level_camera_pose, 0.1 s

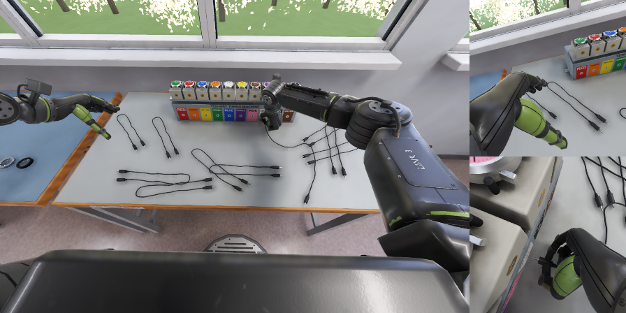R 139 524 548, -45 83 34, 87 49 -6, 2, tips 19 34 106, 20 56 108, 7 45 62, -10 43 56, -22 42 51. L -401 356 381, 41 90 14, 15 8 -98, 96, tips 15 12 123, 21 -106 124, 4 -106 125, -13 -107 122, -28 -104 102. Base. Head 1 56. Camera 556, 0 83 56, 100 0 0
R535631387455583534587549494002t500500500i500500500m500500500r500500500l500500500 L400589345541590514515508402096t500500500i500500500m500500500r500500500l500500500 B500500500 E500500

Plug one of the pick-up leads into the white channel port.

R535631389455583534587549494000t500503498i501492495
